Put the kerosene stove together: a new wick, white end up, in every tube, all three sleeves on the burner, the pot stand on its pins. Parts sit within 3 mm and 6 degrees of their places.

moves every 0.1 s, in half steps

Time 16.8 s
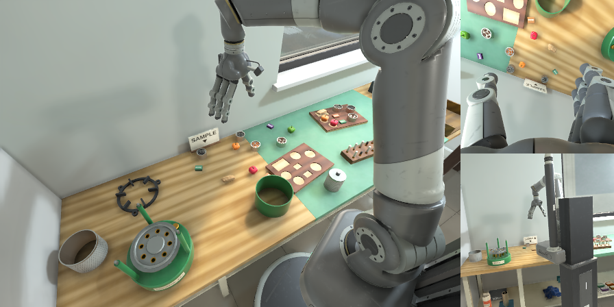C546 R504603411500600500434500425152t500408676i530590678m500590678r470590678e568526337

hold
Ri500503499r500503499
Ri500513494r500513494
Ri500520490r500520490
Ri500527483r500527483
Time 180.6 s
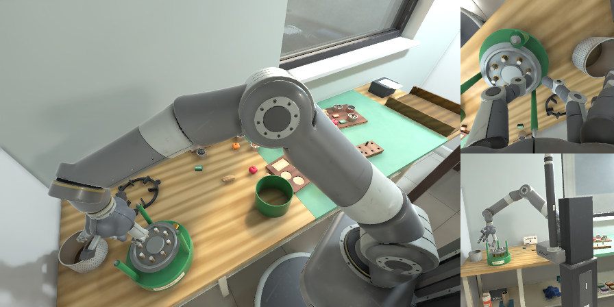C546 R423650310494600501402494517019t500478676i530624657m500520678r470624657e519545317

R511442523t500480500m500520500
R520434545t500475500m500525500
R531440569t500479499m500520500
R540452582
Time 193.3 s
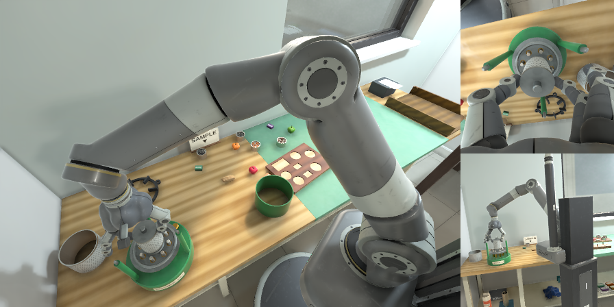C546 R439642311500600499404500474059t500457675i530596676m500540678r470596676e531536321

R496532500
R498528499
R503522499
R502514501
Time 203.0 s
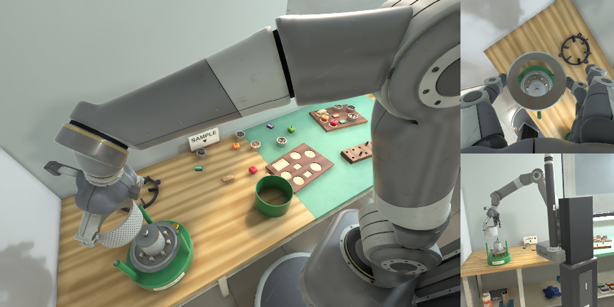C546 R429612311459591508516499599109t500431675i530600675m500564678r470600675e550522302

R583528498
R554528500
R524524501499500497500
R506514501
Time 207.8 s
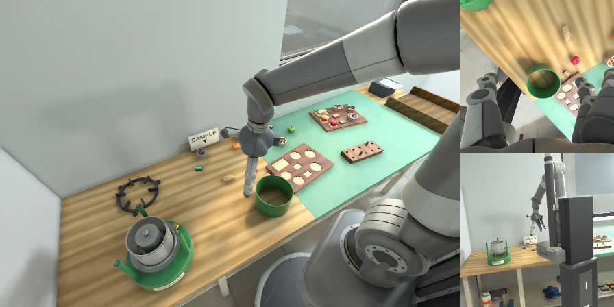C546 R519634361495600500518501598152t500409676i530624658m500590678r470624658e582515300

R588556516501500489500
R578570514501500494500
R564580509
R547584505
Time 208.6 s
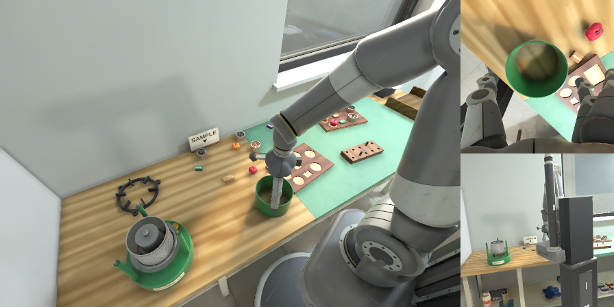C546 R540662364500600500518500598152t500409676i530624657m500590678r470624657e574516311

hold
hold
R500500500
hold
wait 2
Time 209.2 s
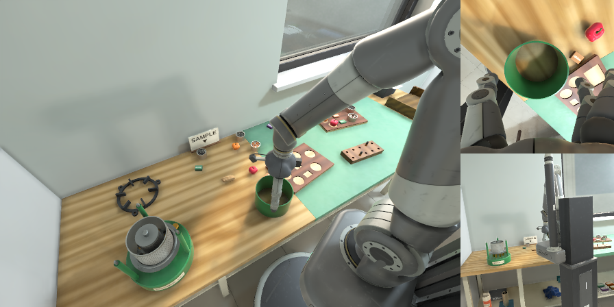C546 R540663364500600500518500598152t500409676i530624657m500590678r470624657e573517312

R499514497
R497528496
R499532497
R500526500
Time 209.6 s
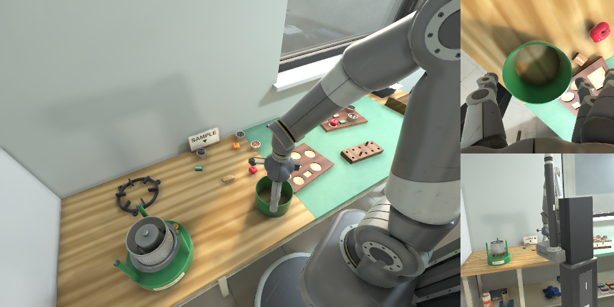C546 R539667363500600500518500598152t500409676i530624657m500590678r470624657e570518315

hold
R500504500
hold
hold
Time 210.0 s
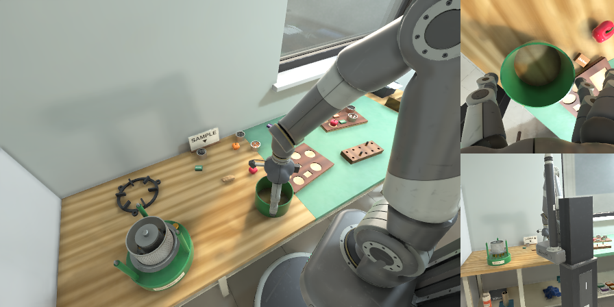C546 R539669363500600500518500598152t500409676i530624657m500590678r470624657e569518317

R500498500t500504500m500496500
hold
Rt500504500m500496500
Rt500503499m500496499
Rt500503499
Rt500503500m500496500
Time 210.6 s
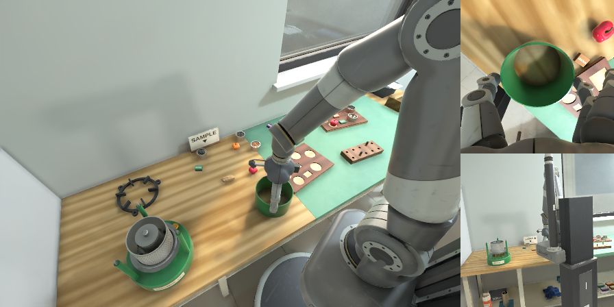C546 R539669363500600500518500598143t500415676i530624657m500582678r470624657e569518316

Rt500503500m500495500
Rt500504500m500494500
Rt500502501m500495502
Rt500511503i500495504m500482504r500495504
Rt500519505i500493506m500468505r500493506
Rt500523504i500492506m500464503r500492506
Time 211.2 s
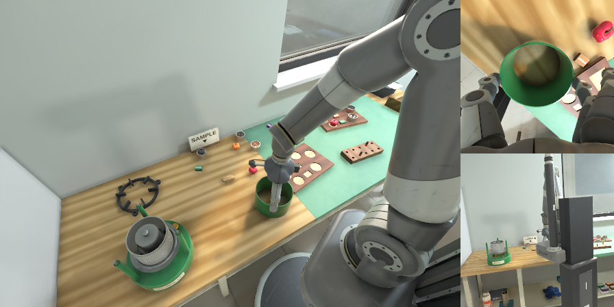C546 R539669363500600500518500598138t500417676i530619661m500578679r470619661e569518316

Rt500524504i500492506m500464503r500492506
R500500500i500492506r500492506
R500496500i500492505r500492505
R500482500503500499500i500492505r500492505
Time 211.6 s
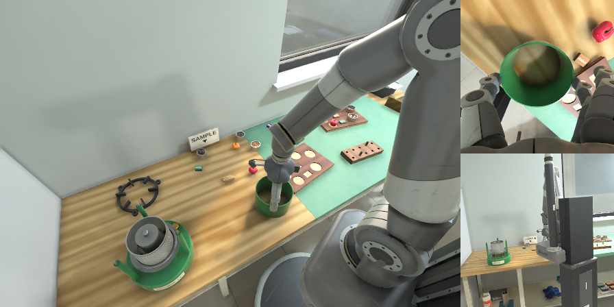C546 R539668364500600500518500598137t500418677i530609668m500578679r470609668e570518316

R500464500i500492505r500492505
R498440499i500492505r500492505
R494418499i500492504r500492504
R487402498i500492504r500492504
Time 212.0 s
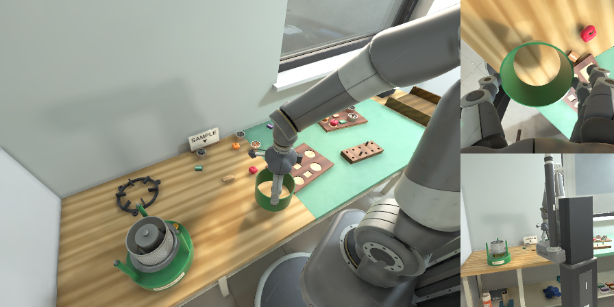C546 R539654363500600501518499598137t500418676i530600674m500578679r470600674e578515306

R481396497
R470396497
R461398499
R449404495
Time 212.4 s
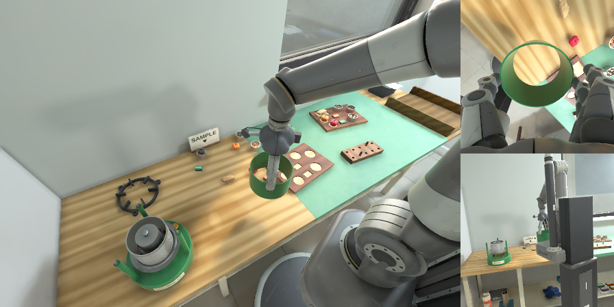C546 R532631363500600502518498598137t500418677i530596676m500578679r470596676e587514296

R437410492
R426420488498502499500
R417430484
R409444480
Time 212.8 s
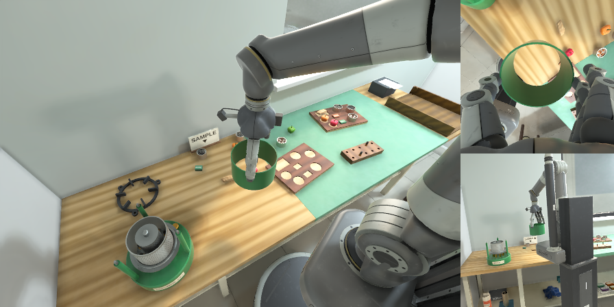C546 R515614360500600501519499598137t500418677i530596676m500578679r470596676e586514296

R405454476
R401466470
R400474464
R401484461499502502500
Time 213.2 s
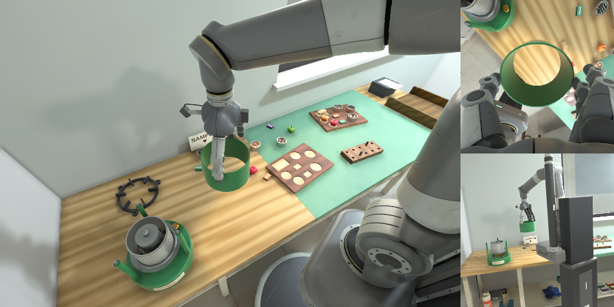C546 R493607353501600501519499598137t500418677i530596676m500578679r470596676e576515302

R402490454
R405496449
R406500447
R408502442
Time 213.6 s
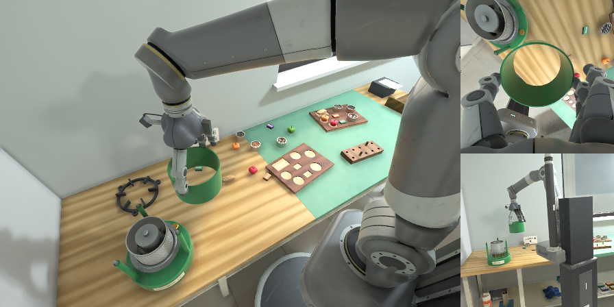C546 R472607341501600501520499598137t500418677i530596676m500578679r470596676e564518307

R413502437
R414504434502500501500
R418506431
R420508427e443524508
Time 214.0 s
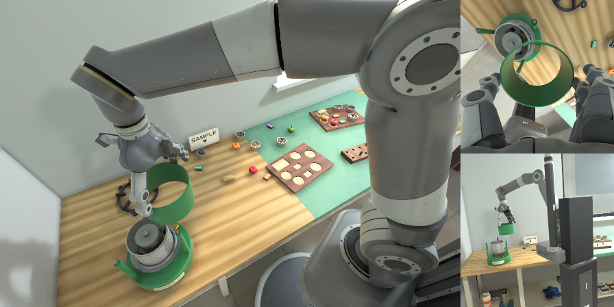C546 R453608326501600502520498598137t500418677i530596676m500578679r470596676e550522308

R425510425499502502500
R436516431
R446522438
R465522458
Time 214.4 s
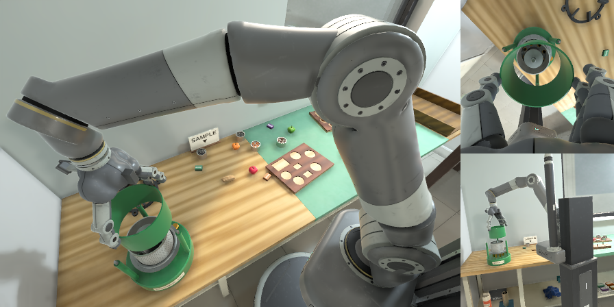C546 R440612311501600502521498598137t500418677i530596676m500578679r470596676e538528308

R485518481
R497508496
R500502500
hold
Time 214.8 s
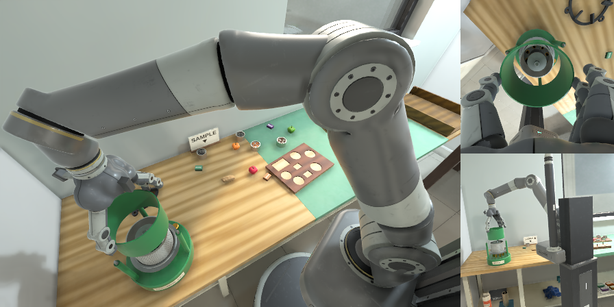C546 R438614310500600501521499598137t500418677i530596676m500578679r470596676e536529308

hold
hold
hold
R502510501499500502500
R501526503497500501500
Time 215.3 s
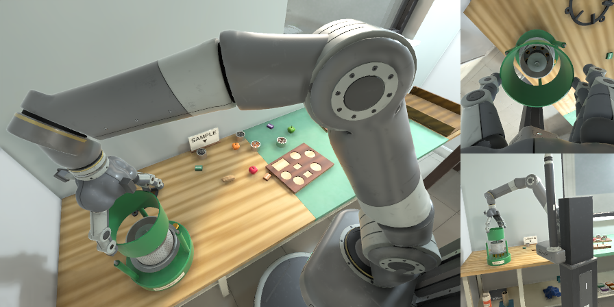C546 R438616310500600501521499598137t500418677i530596676m500578679r470596676e536529308

R501546503
R501560503
R502570501
R500574500
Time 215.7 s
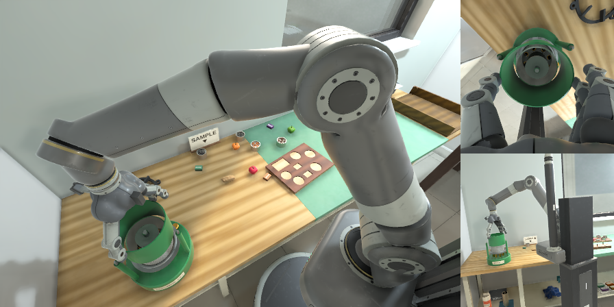C546 R439630311500600500521500598137t500418677i530596676m500578679r470596676e533531309

R500570500
R500562500
R502544501
R502526501
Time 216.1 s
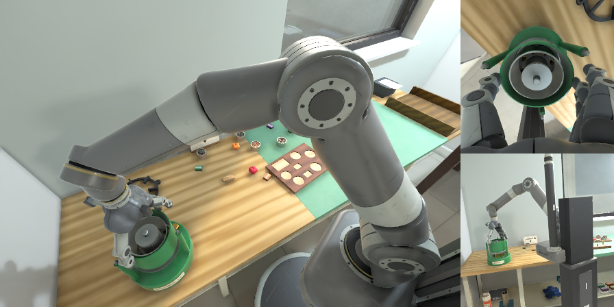C546 R438642311500600500521500598137t500418677i530596676m500578679r470596676e529534310

R500516500
R500512500
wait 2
Rt500511503m500482503
R500502500t500501500m500500501
R500500500t500499500m500501500
R500498500t500497500m500502500
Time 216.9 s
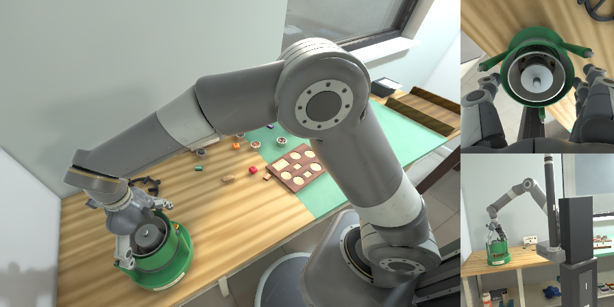C546 R438644311500600500521500598141t500416676i530596676m500581678r470596676e529534310

R502496501t500496500m500502500
R500494500t500494501i500508496m500507500r500508496
R500482500t500495500i500518490m500507500r500518490
R500472500t500496500i500520488r500520488
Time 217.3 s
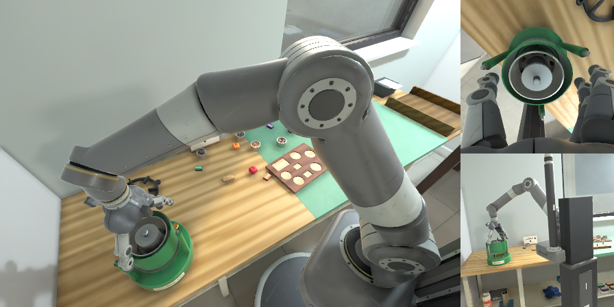C546 R438641311500600500521500598152t500410677i530608670m500589678r470608670e530534310

R502470501i500517488r500517488
R500476500i500512491r500512491
R500486500i500508493r500508493
Ri500505496r500505496
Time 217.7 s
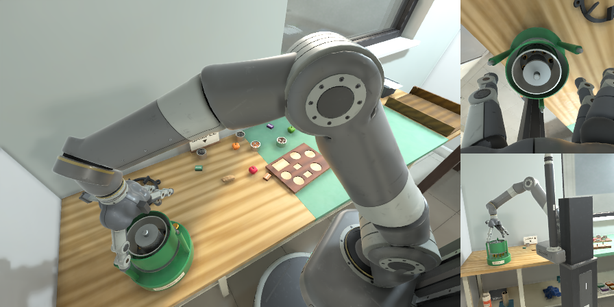C546 R438637311500600500521500598152t500408676i530623659m500589678r470623659e531533309

hold
hold
R496484507t500507500m500492500
R493470519t500511499m500489500
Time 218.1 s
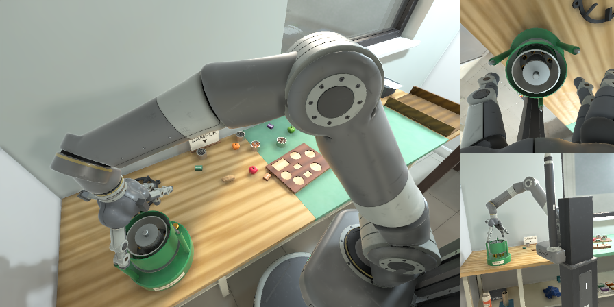C546 R438634312500600500521500598148t500413677i530625657m500584679r470625657e531533309

R483466548500504500500t500510499m500490499
R470472574500508500500t500508499m500490499
R465482585498520499500t500507499m500489499
R468490583498530499500t500507500m500488500
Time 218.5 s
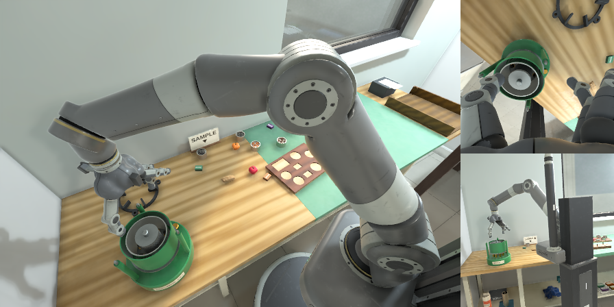C546 R432629327500600499532500595123t500424676i530625657m500570678r470625657e528536314

R471494573499536502500t500507499m500488500
R475496566499538502500t500507499m500487500
R475498564499538502500t500508500m500488500
R475500566499536502500t500508500m500487500e475534528
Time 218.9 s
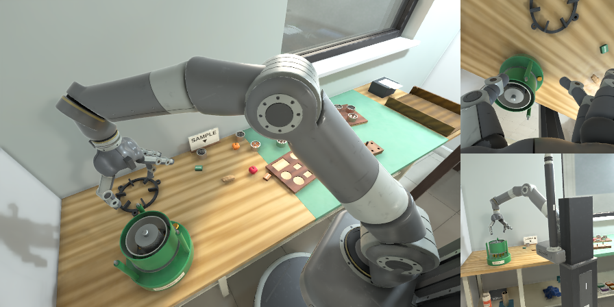C546 R426628342499600499557502582100t500432676i530625657m500555678r470625657e522542318

R475504564499536502500t500509500m500488500e474536530
R474508563499536502500t500510500m500488500
R475512561502536501500t500510500m500488500
R477520560502536501500t500510500m500489500
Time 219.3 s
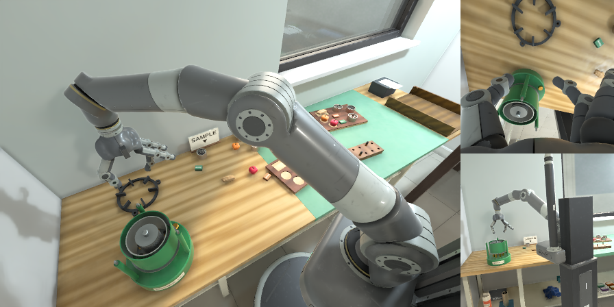C546 R420630356499600499578502563075t500442676i530625657m500540678r470625657e515552324

R478528558499538502500t500510500m500495500
R479534557499538502500t500510500m500496500
R480542550501536503500t500512500m500498500
R481550544501536503500t500512500
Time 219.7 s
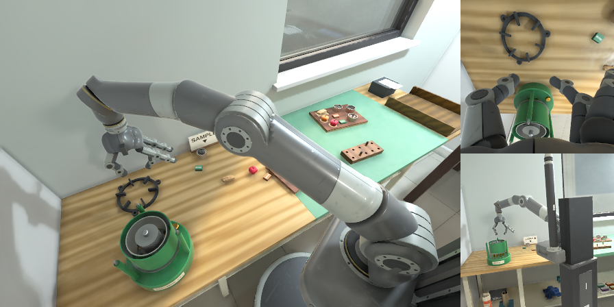C546 R416639367497600499592503538058t500454676i530625657m500535678r470625657e509563329

R482564540501534503500t500502500
R485578539501532503500t500504499i500499501m500491498r500499501
R489592532499522502500t500504500i500500499m500500501r500500499
R490600524499510502500t500505500m500502501
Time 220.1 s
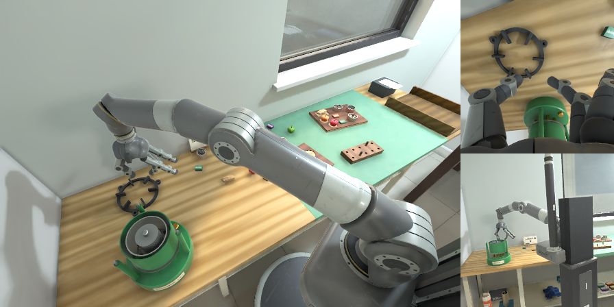C546 R413657375496600499598504519049t500459676i530623659m500532678r470623659e505575334

R492600516t500501500i500501499m500503501r500501499
R496588509t500503500i500503497m500502500
R498562504i500503497r500503497
R499536502i500505496r500504496
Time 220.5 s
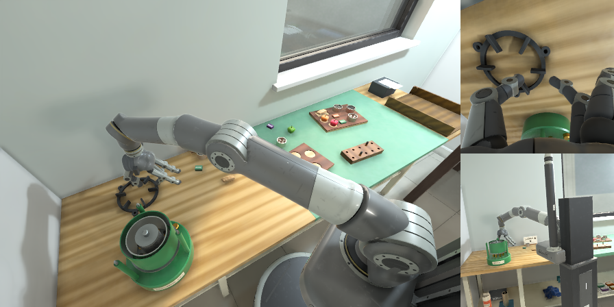C546 R412674377496600499598504518049t500462676i530621661m500535678r470621660e502585336

R500516500i500503497
R500504500i500504496
Ri500501499
Ri500501499
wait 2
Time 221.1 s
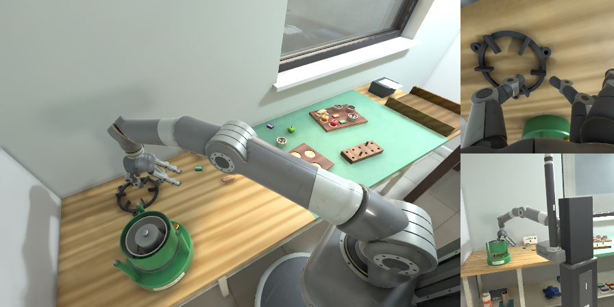C546 R412675377496600499598504519049t500463676i530624657m500535678r470622660e502585336

R500512500
R498526499
R498538499
R498540499
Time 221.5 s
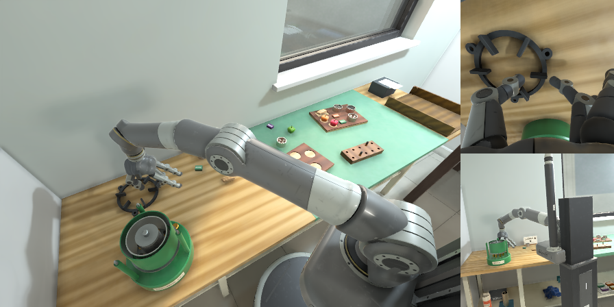C546 R412680377496600499598504519049t500463676i530625657m500535678r470622660e501588336

R500534500
R500524500
R501512498
hold
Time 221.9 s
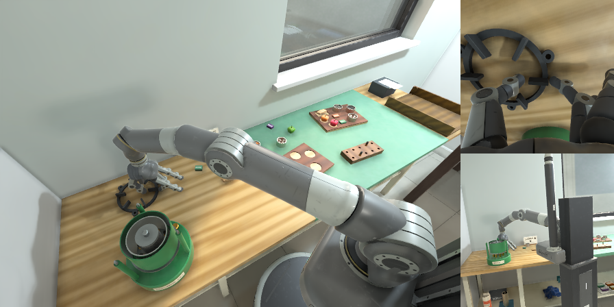C546 R412686377496600499598504519049t500463676i530625657m500535678r470622660e501591336

hold
hold
Rt500505500m500495500r500503497
hold
Rt500505500m500495500
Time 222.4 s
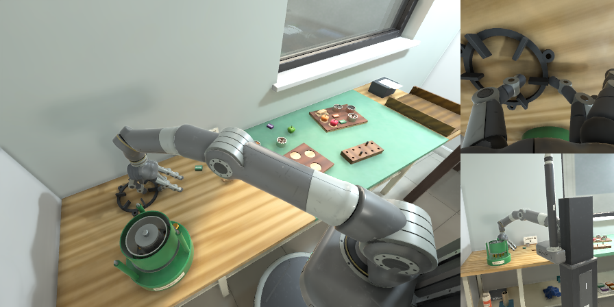C546 R412686377496600499598504519043t500466676i530625657m500532678r470621660e501591336

Rt500505500m500499500
Rt500505500
Rt500505500
Rt500505500
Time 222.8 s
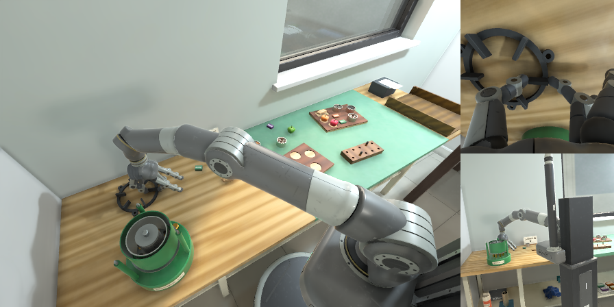C546 R412686377496600499598504519037t500472676i530625657m500532678r470621661e501591336

Rt500500501m500499499
Rt500509497i500497503m500482495r500502498
Rt500520492i500493506m500467487r500499501
Rt500528488i500493506m500457481r500495504
Ri500492506r500493505
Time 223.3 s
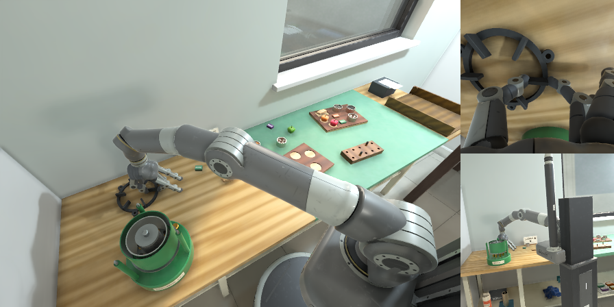C546 R412686377496600499598504519032t500473675i530619662m500529677r470618663e501591336

Rt500527488i500492506m500458481r500492506
R500496500501500503500i500492506r500492505
R500494500500500504500i500492505r500492505
R502490501499500506500i500492505
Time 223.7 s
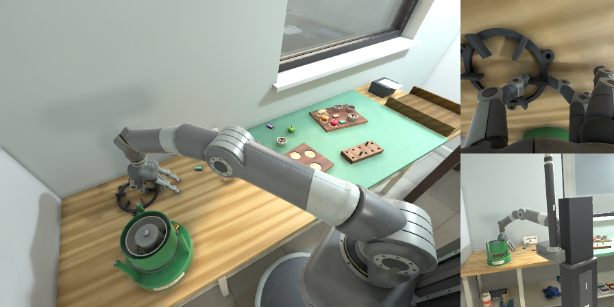C546 R412686377495600499598505519032t500474675i530610668m500529677r470607670e501589336

R502484501498500508500i500492505r500493504
R502478501498500508500i500492505r500494503e516466512
R502470501
R499456502i500496502r500496502
